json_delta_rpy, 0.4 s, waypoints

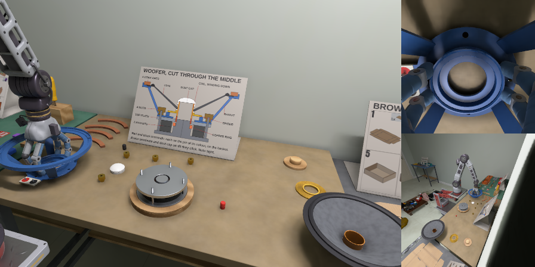R 646 83 30, 0 1 -100, 100 -1 0, 79, tips 20 -48 146, 18 46 147, -18 49 146, -18 -52 146. Base. Camera 109 -533 488, 87 22 -45, 26 -96 5

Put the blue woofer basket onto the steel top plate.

{"arm": {"position": {"x": -1.4, "y": -130.6, "z": 58.6}, "rotation": {"roll": -0.2, "pitch": 0.2, "yaw": 0.5}, "grip": 0.51, "thumb": {"thumb_x": -1.7, "thumb_y": 36.7, "thumb_z": -7.7}, "index": {"index_x": 1.0, "index_y": -54.1, "index_z": -18.0}, "middle": {"middle_x": 1.0, "middle_y": -57.0, "middle_z": -18.0}, "ring": {"ring_x": 1.0, "ring_y": 59.0, "ring_z": -17.0}}, "base": {"forward": 0.1, "left": 0.1, "turn_left": 0.0}}
